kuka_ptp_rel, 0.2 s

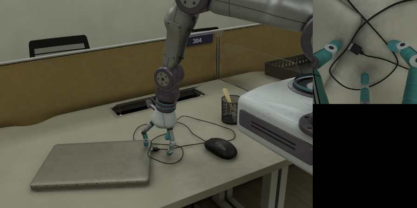R joints -30 68 97 5 143, 426 211 27, 17 9 -98, -38 -91 -15, 75, tips 0 -44 123, 38 22 123, -38 22 123. Torso joints 675. Camera -323 547 500, 85 -37 -38, -43 -90 -6

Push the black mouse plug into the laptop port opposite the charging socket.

PTP_REL {A1 -0.25, A2 0.57, A3 -0.98, A4 0.40, A5 0.24}
GRIP(75.2)
